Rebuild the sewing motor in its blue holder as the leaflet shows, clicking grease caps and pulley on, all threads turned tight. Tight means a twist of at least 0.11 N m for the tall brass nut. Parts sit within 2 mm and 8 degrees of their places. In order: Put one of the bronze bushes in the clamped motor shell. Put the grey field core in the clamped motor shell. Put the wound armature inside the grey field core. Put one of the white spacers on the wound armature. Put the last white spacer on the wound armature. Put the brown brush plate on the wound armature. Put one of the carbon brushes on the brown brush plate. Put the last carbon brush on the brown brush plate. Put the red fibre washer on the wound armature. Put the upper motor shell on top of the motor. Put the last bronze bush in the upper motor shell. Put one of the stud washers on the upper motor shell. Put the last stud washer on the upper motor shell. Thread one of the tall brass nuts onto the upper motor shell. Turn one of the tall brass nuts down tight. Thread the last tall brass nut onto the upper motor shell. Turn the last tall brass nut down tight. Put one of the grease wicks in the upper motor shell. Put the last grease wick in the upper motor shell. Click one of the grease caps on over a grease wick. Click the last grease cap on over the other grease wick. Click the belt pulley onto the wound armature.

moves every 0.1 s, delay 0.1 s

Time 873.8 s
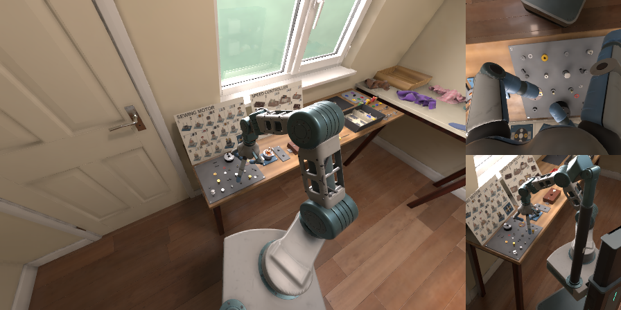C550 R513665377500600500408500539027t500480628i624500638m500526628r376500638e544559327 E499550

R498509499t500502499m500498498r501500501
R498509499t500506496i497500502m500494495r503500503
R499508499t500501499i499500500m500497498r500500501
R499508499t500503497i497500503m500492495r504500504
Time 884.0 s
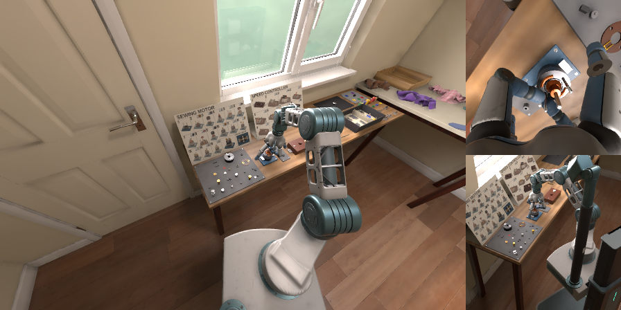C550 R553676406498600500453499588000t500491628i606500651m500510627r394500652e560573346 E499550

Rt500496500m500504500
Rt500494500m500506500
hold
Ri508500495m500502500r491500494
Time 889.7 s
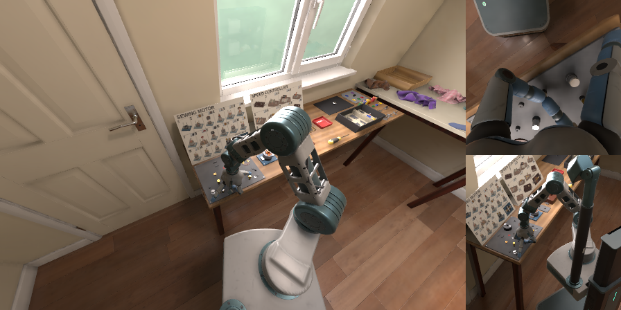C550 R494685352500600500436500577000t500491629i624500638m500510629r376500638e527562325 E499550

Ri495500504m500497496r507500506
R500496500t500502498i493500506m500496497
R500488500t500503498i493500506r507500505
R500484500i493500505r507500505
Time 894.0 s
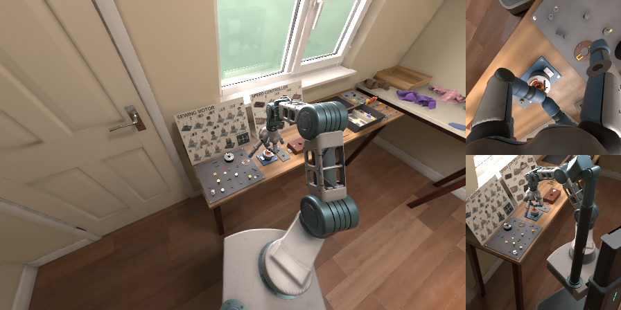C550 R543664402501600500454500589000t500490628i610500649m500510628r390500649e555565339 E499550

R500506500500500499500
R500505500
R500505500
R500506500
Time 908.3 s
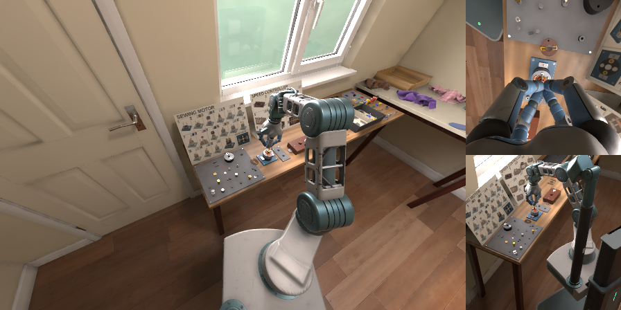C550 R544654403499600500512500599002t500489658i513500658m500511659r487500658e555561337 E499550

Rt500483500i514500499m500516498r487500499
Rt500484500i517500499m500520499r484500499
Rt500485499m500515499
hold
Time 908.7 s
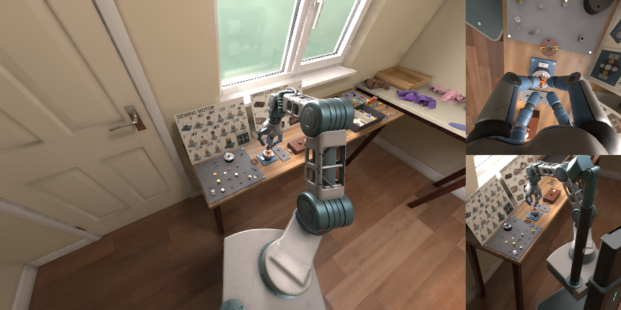C550 R544654403499600500512500599031t500475658i525500658m500525658r475500657e555561337 E499550

Rt500497500
hold
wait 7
R494496497499502502500
R486495494497504504500
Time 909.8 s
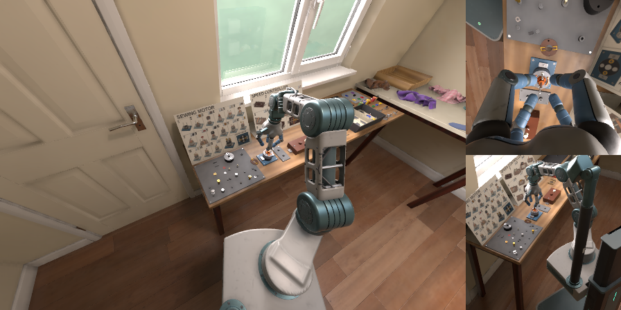C550 R543654403499600500512500599040t500470658i530500658m500529658r471500657e555561337 E499550

R477503490495507507500
R472516488494508509500
R476528489494507509500
R483535493496506507500
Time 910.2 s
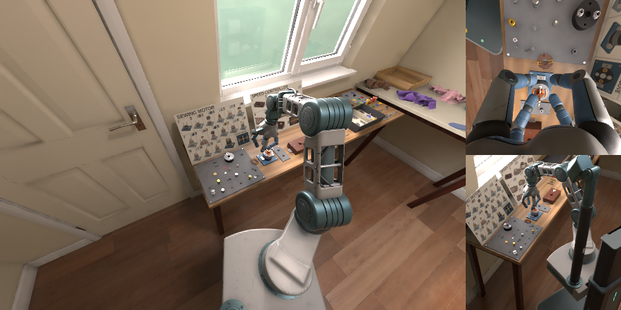C550 R535655399490599495520507598040t500470658i530500658m500529658r471500657e555561338 E499550

R490534496
R495529498499501502500
R498521498
R500514500
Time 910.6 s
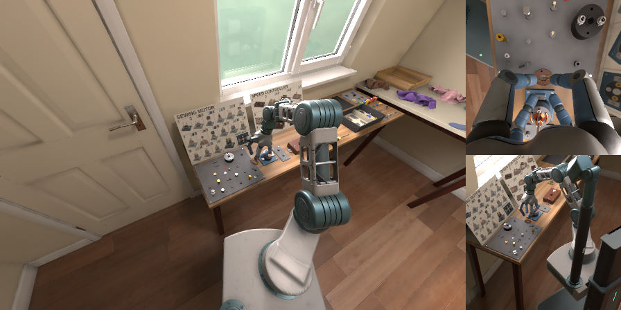C550 R529669396484598491525513596040t500470658i530500658m500529658r471500657e554566344 E499550

R500507500
hold
hold
hold
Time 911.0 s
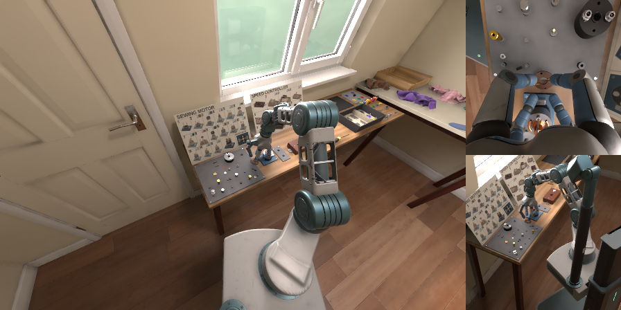C550 R529673396483598491525513596040t500470658i530500658m500529658r471500657e553568346 E499550

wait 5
R499510499
R497519499500501501500
R496520499
R498514499
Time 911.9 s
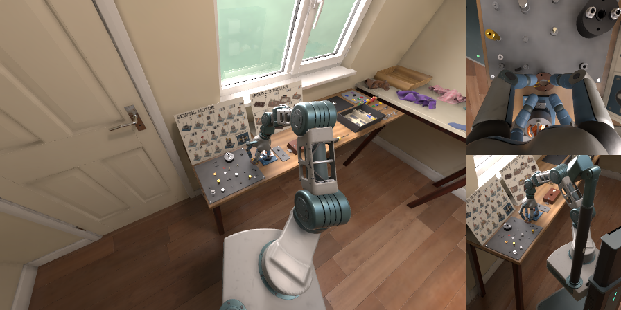C550 R528678396482598491525513596040t500470658i530500658m500529658r471500657e553570348 E499550

R499507498
hold
hold
Rt500506500i494500500m500495500r505500500
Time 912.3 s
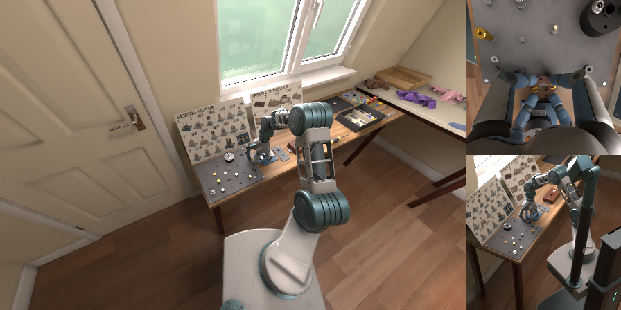C550 R528681396482598491526513596040t500470658i530500658m500529658r471500657e552571348 E499550

hold
Rt500506500i494500500m500495500r505500500
Rt500506500i494500500m500495500r505500500
Rt500502499i498500499m500499499r501500499
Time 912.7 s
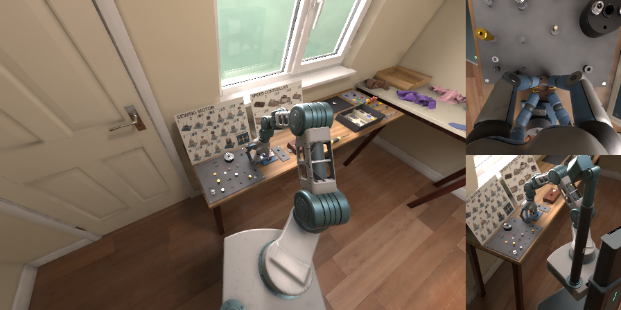C550 R528680396482598491526513596031t500475658i525500658m500526658r475500658e552571348 E499550

Rt500505498i494500497m500494498r505500498
Rt500508496i489500494m500489495r510500495
Rt500510495i486500493m500486494r513500494
R500501500i486500494
R500494500
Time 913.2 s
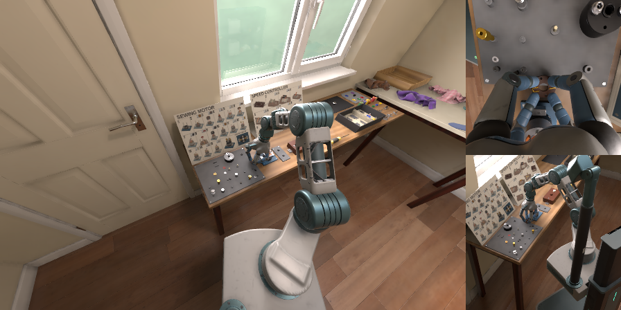C550 R528680396482598491526513596031t500476658i525500658m500526658r475500658e552571348 E499550

R500486500
R500484501
R500488500
R500493501
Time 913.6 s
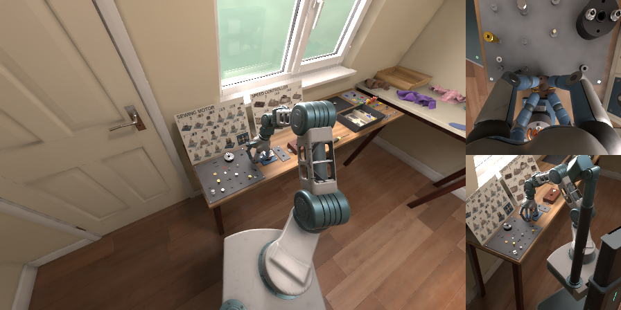C550 R528676396482598491526513596031t500476658i525500658m500526658r475500658e553568347 E499550

hold
hold
hold
hold
R501489500500500499500
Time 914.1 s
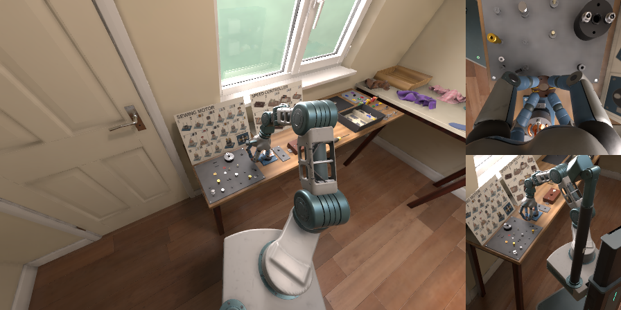C550 R528674396482598491526513596031t500476658i525500658m500526658r475500658e553568346 E499550

R503476501501501499500
R510465504502504497500
R519461507502508495500
R527467510502511493500e508490485
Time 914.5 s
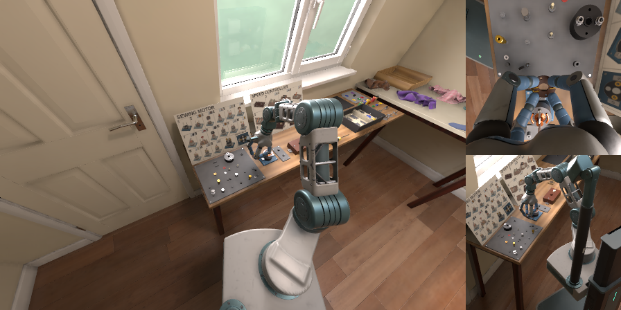C550 R530665397484599493528511595031t500476658i525500658m500526658r475500658e554564342 E499550

R531478512503513492500
R530489512503512492500
R524496510502510492500
R516502507501507494500
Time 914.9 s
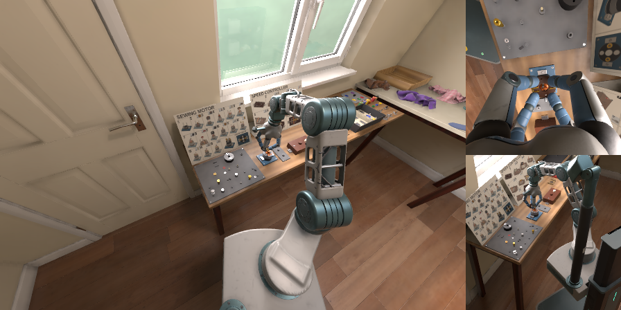C550 R542655401494600499545504589031t500476658i525500658m500526658r475500658e556560337 E499550

R510506504500504497500
R505505502500502498500
hold
hold
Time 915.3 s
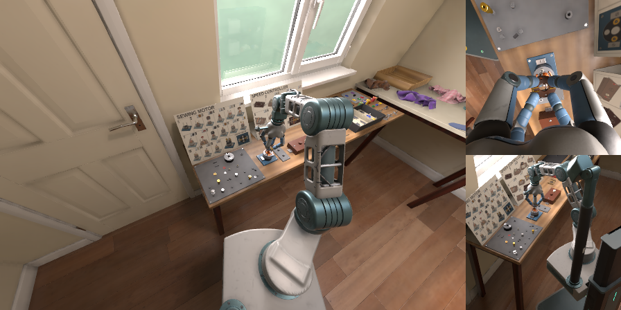C550 R548657404500600500552500586031t500476658i525500658m500526658r475500658e556561338 E499550

hold
hold
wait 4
R500502500
R500504500
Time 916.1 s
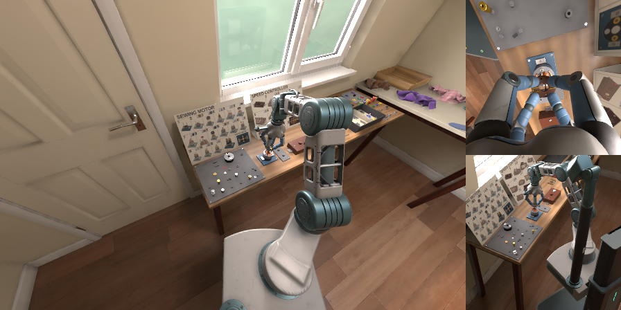C550 R547657404500600500552500586031t500476658i525500658m500526658r475500658e556561339 E499550

R499505500
R499506500
R500506500
R500506500
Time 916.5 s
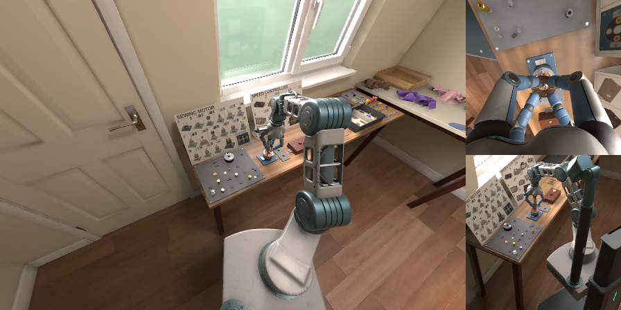C550 R547659404500600500552500586031t500476658i525500658m500526658r475500658e556562339 E499550

R500506500
R500506500
R500505500
R500505500
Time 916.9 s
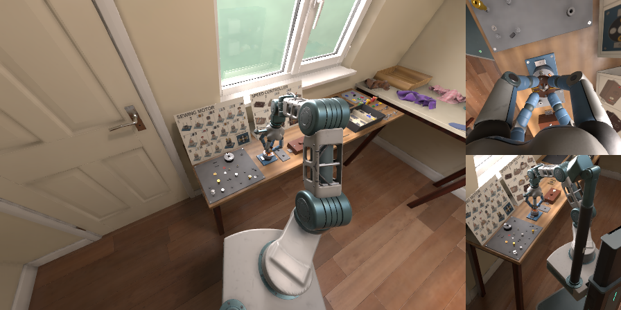C550 R547662404500600500552500586031t500476658i525500658m500526658r475500658e555563340 E499550

R500505500
R500506500
R500506500
R500506500
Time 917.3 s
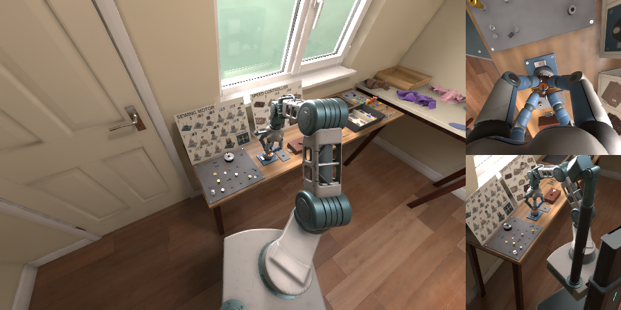C550 R547664404500600500552500586031t500476658i525500658m500526658r475500658e555563341 E499550

R500506500
R500505499
R500505500
R500504500
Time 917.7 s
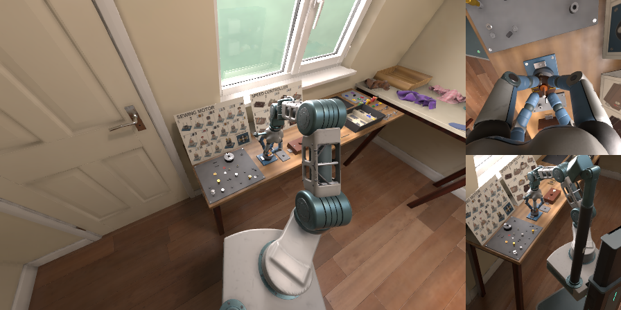C550 R547666404500600500552500586031t500476658i525500658m500526658r475500658e555564342 E499550

hold
R500501500
hold
hold
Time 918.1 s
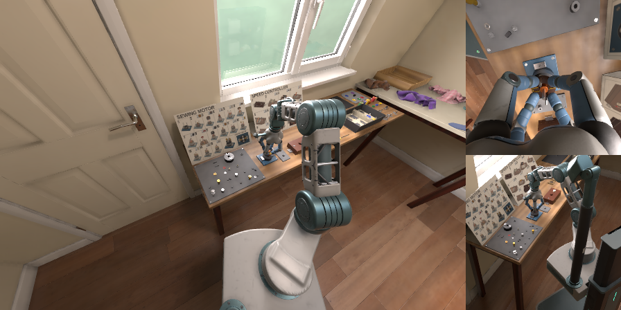C550 R547667404500600500552500586031t500476658i525500658m500526658r475500657e555565342 E499550

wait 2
Rm500487494
Rt500505497i492500496m500492496r508500496
Rt500498499i500500499m500500499r499500499
Rt500493500i506500500m500505500r494500500
Rt500493500i507500500m500506500r493500500
Rm500506500
Rm500503500r498500500
Ri501500500m500501500
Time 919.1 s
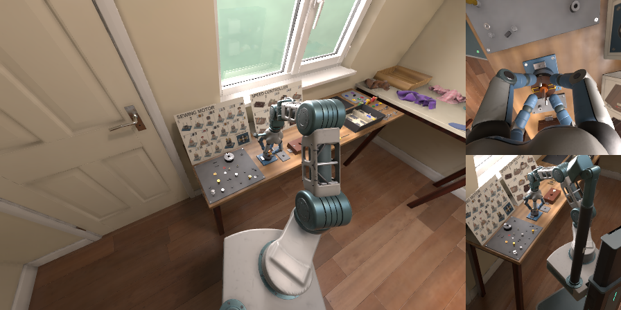C550 R547667404500600500552500586043t500469657i531500658m500531657r469500657e555565343 E499550

hold
hold
R500488499
R498476497
R489470487
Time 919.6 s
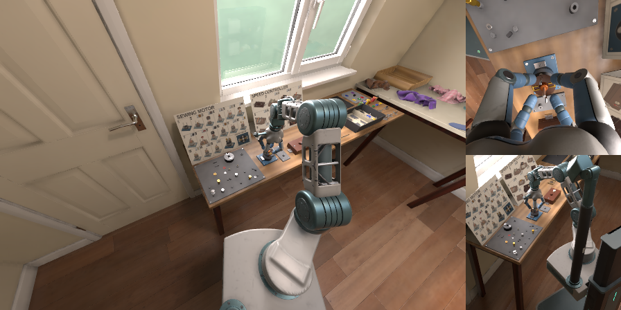C550 R547664403500600500552500586044t500468657i532500658m500532657r469500657e555564342 E499550

R479472476
R472480468
R471490465
R474498468
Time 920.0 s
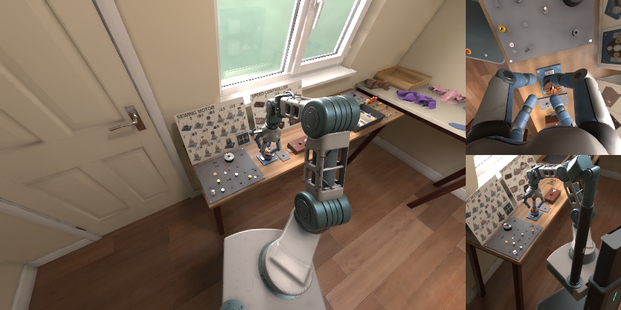C550 R538654393500600501552499586044t500468657i532500658m500532657r469500657e553556332 E499550

R478501474
R485504483
R492507491
R497505496
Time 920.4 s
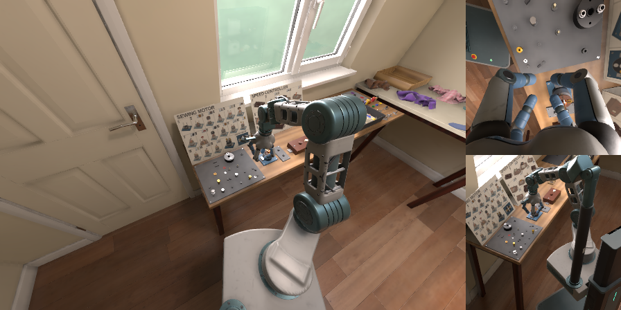C550 R530655383500600501552499586044t500468657i532500658m500532657r469500657e551553325 E499550

hold
hold
R500500500
Rr499500501
Rt500491503i512500503m500509503r486500504
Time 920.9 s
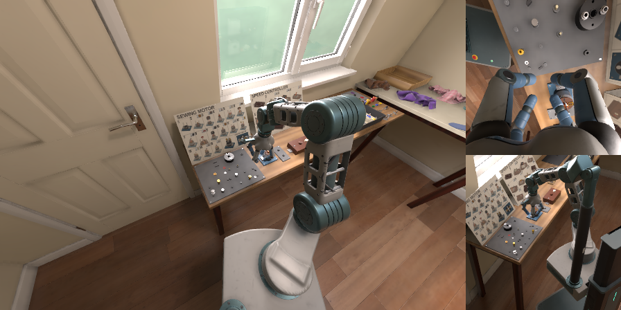C550 R530656382500600500552500586044t500468657i532500658m500532657r468500657e550553325 E499550

Rt500472506i543500504m500529506r459500505
Rt500455504i573500492m500548503r431500494
Rt500454498i575500479m500549498r426500479
Rt500468495i551500478m500536494r446500476
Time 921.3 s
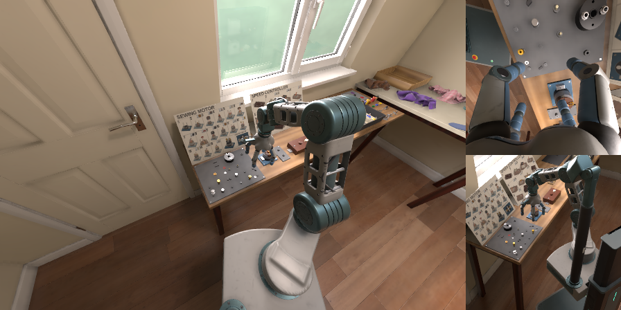C550 R530656382500600500552500586132t500424662i597500655m500575663r405500656e550553325 E499550

Rt500483495r476500486
Ri511500492r489500491
hold
Rt500505500m500495500
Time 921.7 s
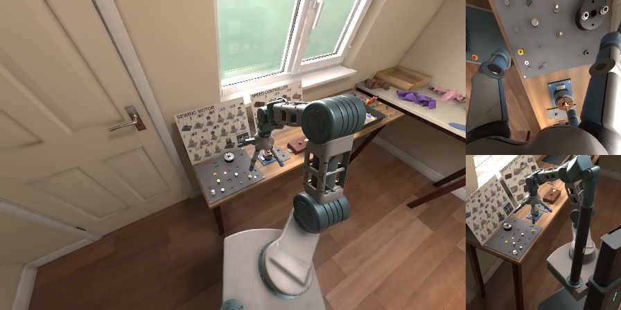C550 R530656382500600500552500586160t500407657i622500640m500593658r379500640e550553325 E499550

R500499500500501500500t500512500m500488500
R500499500500503500500t500512500m500488500
R499499499500504501500t500511500m500489500r499500500
R499500498501505501500t500511500m500489500
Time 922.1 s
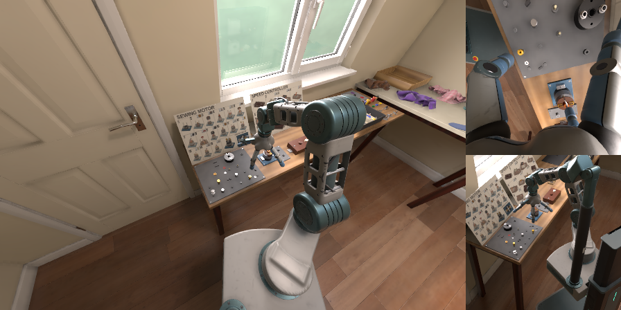C550 R530656382499600500555500584140t500421658i624500638m500580658r376500638e551553324 E499550

R499501498501506501500t500511500m500489500
R499502498500506501500t500511500m500489500
R499503498500507501500t500511500m500489500
R498504497501508501500t500511500m500489500
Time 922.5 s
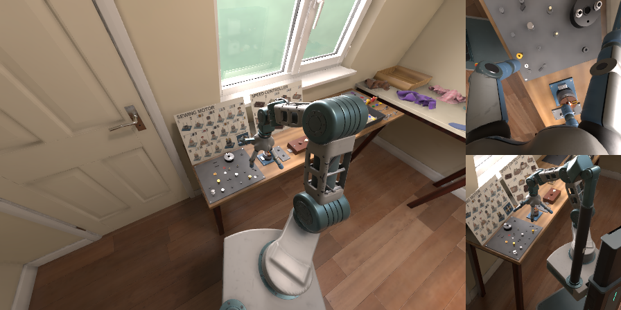C550 R529656382498600501561500579116t500433658i624500638m500569658r376500638e551552324 E499550

R498505497501508501500t500511500m500489500
R498507497501508501500t500512500m500489500e503503500
R499510498501507501500t500512500m500489500
R500511497501506501500t500512490m500488499
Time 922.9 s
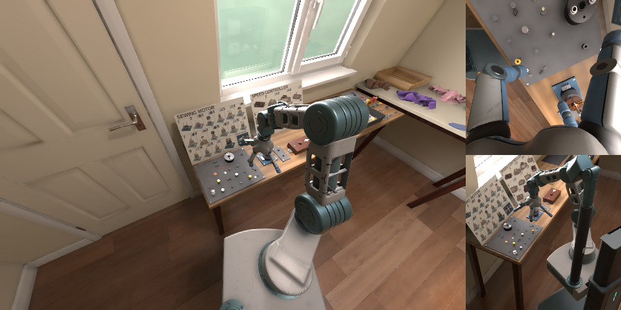C550 R528660380497600503571500570084t500450658i624500638m500554658r376500638e551553324 E499550

R498512498500505501500t500513479m500487489
R498512499500505501500t500513473m500487481
R500511499501504500500t500511480m500487472
R500511499501503500500t500510490m500489479
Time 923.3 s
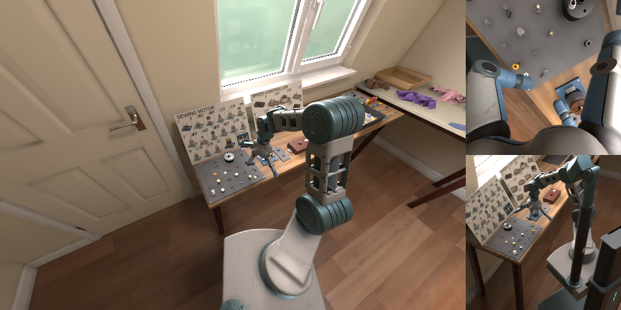C550 R528664380496600504576501565053t500466633i624500638m500539645r376500638e551554325 E499550

R499511499t500509497m500490487
R499511500500502500500t500513499m500491495
R500510499t500506500m500488499
R500509499t500505500m500489500
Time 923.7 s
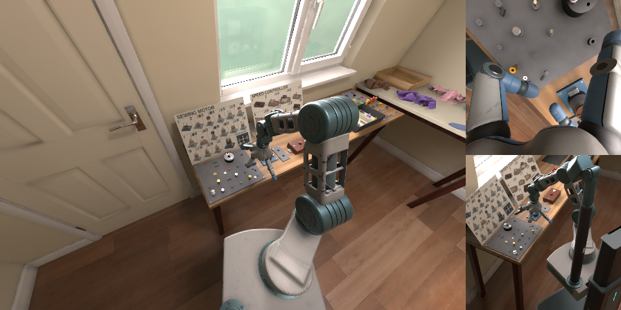C550 R528669380497600504578500563025t500481628i624500638m500524628r376500638e549555328 E499550

R500508499500501501500t500502499m500498498
R500508500t500507496i498500502m500495494r503500503
R500508500t500501499i499500500m500497498r501500500
R500507500t500503497i498500502m500492496r503500502
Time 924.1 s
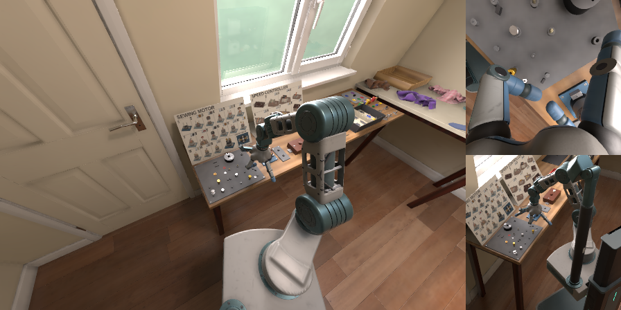C550 R528673379496600504578501562014t500485625i623500639m500518625r377500639e549556329 E499550

R500506500t500498502i501500499m500499503r499500499
R500506500t500501500i500500499m500500501r501500500
R500505500t500498503i502500498m500502504r498500498
R500504500501501500500
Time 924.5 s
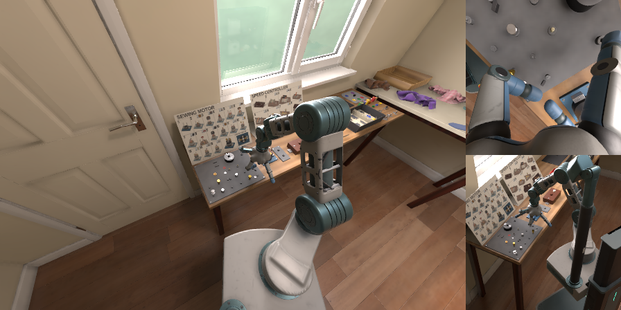C550 R527675379496600504578501562011t500485626i623500639m500515625r378500640e548557331 E499550

R500503500i501500499
R500502500500500500500
R500502500
R500503500
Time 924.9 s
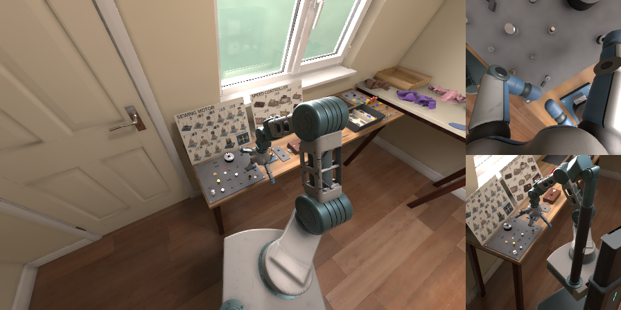C550 R528677379496600505579500562014t500483628i624500638m500516628r376500638e548558332 E499550

hold
hold
hold
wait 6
R500508501
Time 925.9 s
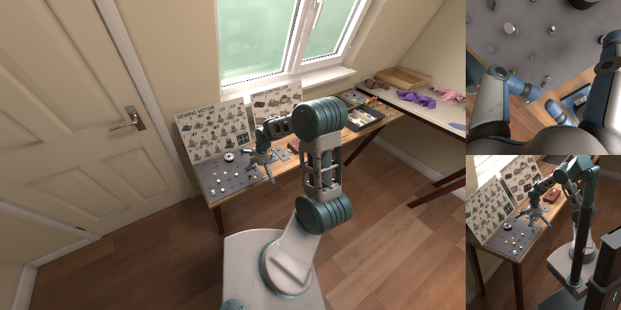C550 R528677379496600505579500562014t500483628i624500638m500516628r376500638e548558332 E499550

R499516502
R499520501
R500519500
R501515500
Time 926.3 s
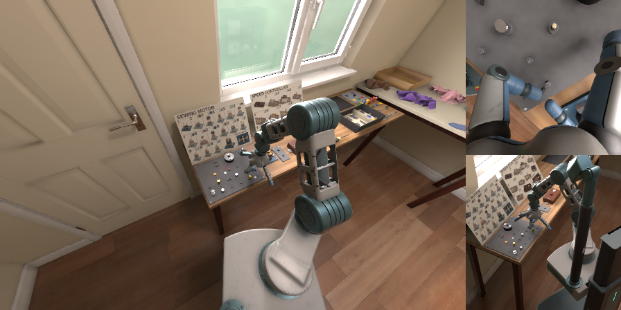C550 R527684380496600504579500562014t500483628i624500638m500516628r376500638e546561336 E499550

R500510500
R499505500
hold
hold
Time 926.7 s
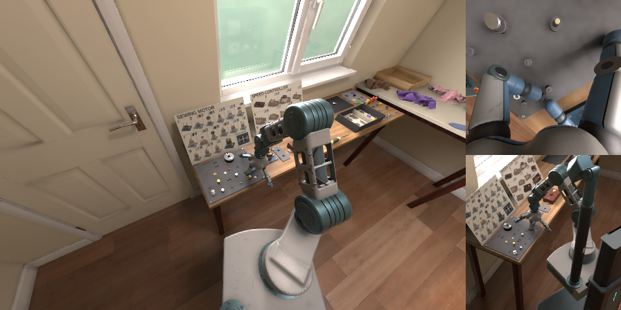C550 R527688380496600505579500562014t500483628i624500638m500516628r376500638e545563339 E499550

hold
Rt500505500m500495500
hold
Rt500505500m500495500
Rt500505500m500495500
Rt500505500m500495500
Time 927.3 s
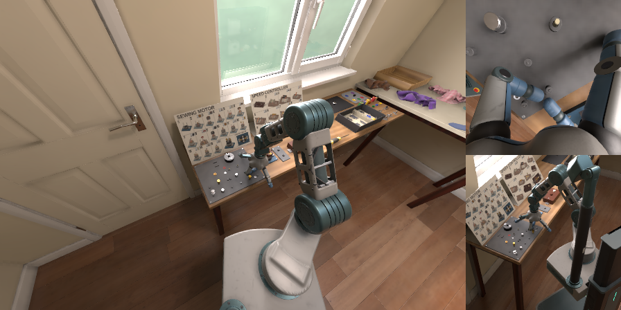C550 R527688380496600505579500562004t500488628i624500638m500512628r376500638e545563339 E499550

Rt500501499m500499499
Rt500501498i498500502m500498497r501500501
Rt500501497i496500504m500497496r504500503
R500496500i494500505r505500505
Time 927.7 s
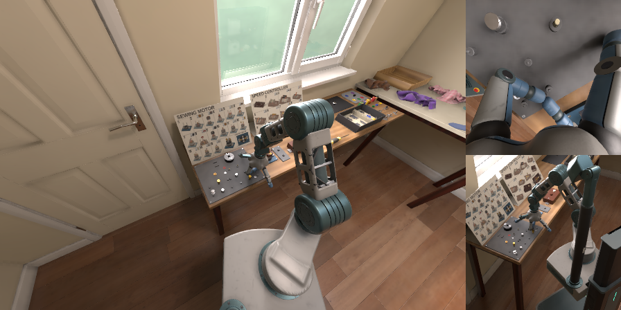C550 R527687380496600505579500562000t500491627i624500638m500510628r377500638e545563338 E499550

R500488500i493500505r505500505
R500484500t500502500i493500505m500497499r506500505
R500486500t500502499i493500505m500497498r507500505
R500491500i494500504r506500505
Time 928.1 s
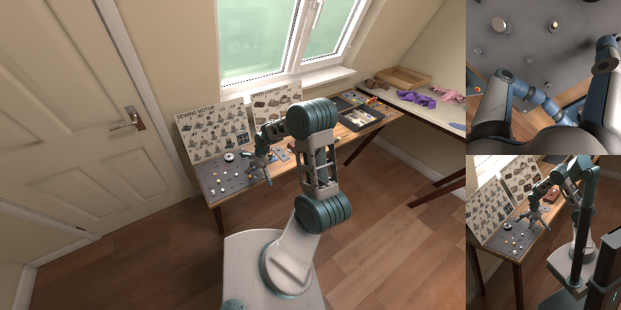C550 R527683380496600505579500562000t500491627i616500644m500509627r382500644e546561336 E499550

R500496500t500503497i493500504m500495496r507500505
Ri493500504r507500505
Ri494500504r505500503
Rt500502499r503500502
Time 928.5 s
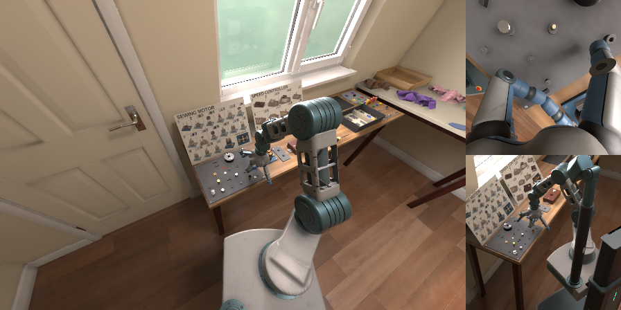C550 R527681380496600505579500562000t500492626i608500649m500507626r391500650e546560335 E499550

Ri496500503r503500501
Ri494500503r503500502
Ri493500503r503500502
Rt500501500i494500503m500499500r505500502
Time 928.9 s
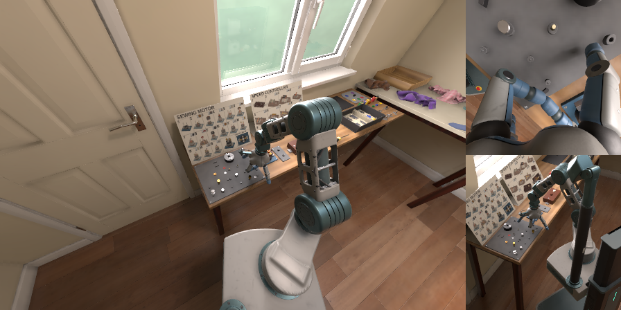C550 R527681380496600504579500562000t500492626i601500654m500507626r395500653e546560335 E499550

Rt500499500i499500501m500501500r502500501
Rt500496501i511500494m500505501r491500494
Rt500492501i516500491m500508501r482500488
Rt500492501i519500487m500508501r482500487
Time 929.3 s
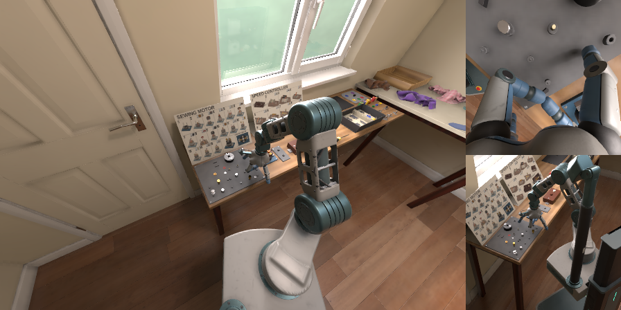C550 R527681380496600505579500562001t500490627i604500652m500510627r393500651e546560335 E499550

Rt500495500i517500488m500505500r487500490
Ri510500492r492500493
Ri506500495
Rr498500498
